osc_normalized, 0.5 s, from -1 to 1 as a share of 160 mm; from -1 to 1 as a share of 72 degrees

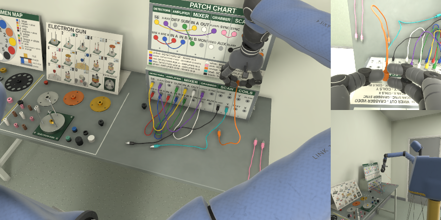R 809 -357 1146, 16 3 -99, -1 100 3, 5, tips 0 -15 158, 15 11 159, -15 14 160. Base. Camera 24 -310 1843, 63 19 -75, 29 -96 0

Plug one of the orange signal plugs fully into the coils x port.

[0.190, 0.042, 0.632, -0.017, -0.004, 0.002, 1.00, 0.000, 0.000, 0.000, 0.000, 0.000, 0.000, 0.000, 0.000, 0.000, 0.000, 0.000, 0.000]
